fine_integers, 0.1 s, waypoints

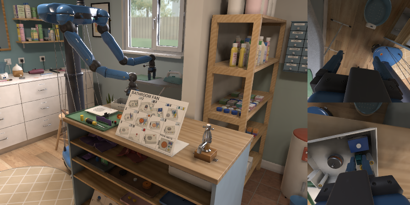R 571 -33 38, 0 0 -100, 99 16 0, 22. L 392 624 121, 0 0 -100, 0 -100 0, 94. Base. Camera 1594 -1594 639, -45 84 -30, 88 47 2
57062,-3329,3797,20320,23941,16,2176,39173,62423,12102,31414,12,-9,9400,0,0,0

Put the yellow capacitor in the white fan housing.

57001,-3566,6566,20372,23855,34,2176,39134,62441,12098,31415,13,-1,9400,-32,-8,-1
